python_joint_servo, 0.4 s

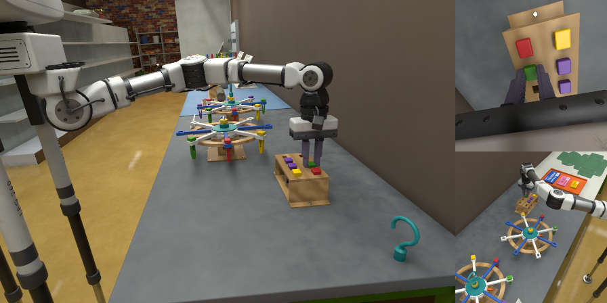R joints -22 99 96 71 80 88 50, 846 -147 85, 0 0 -100, -99 15 0, 19. Torso joints 606. Base. Camera 497 -791 402, 18 92 -36, 98 -21 -6
arm.servo_j([-0.383, 1.723, 1.669, 1.247, 1.394, 1.530, 0.866])
arm.gripper.move(0.019)
torso.move(0.606)
base.move(0.000, 0.000, 0.000)

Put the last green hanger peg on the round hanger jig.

arm.servo_j([-0.382, 1.749, 1.651, 1.237, 1.376, 1.557, 0.871])
arm.gripper.move(0.000)
